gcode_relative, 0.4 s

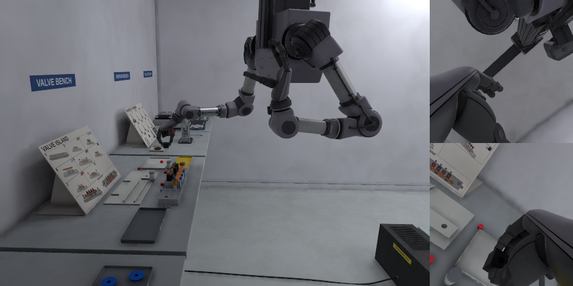R 450 -471 140, 1 0 -100, 96 -30 0, 23, tips 15 27 124, 22 65 125, 5 65 125, -12 43 56, -28 40 52. L 244 276 573, 76 -17 62, 61 -13 -78, 96, tips 15 12 123, 26 -105 124, 5 -106 125, -16 -106 122, -40 -102 103. Base. Camera 633 1162 545, -26 -93 -24, -96 27 1

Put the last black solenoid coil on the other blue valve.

T1 G91 G1 X0.0 Y0.2 Z0.3 A-0.1 B0.2 C0.0 S7.6
M100 (base) -24.2 97.4 0.0
